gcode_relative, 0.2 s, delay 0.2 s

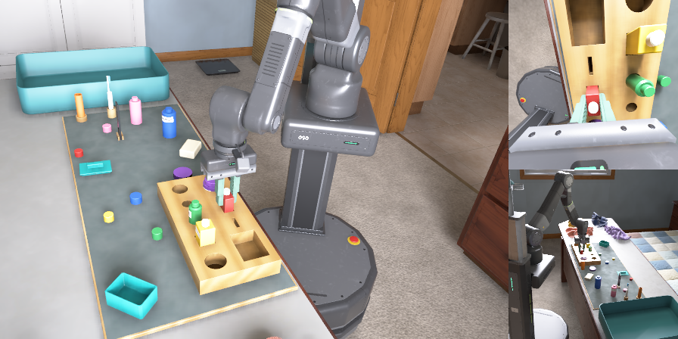R 436 -244 782, 0 -1 -100, 48 -88 0, 21. Base. Camera 1246 -162 1400, -83 -3 -55, -8 99 8

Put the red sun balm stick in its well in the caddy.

G91 G1 X0.1 Y0.3 Z0.8 A0.0 B0.0 C0.0 S16.8
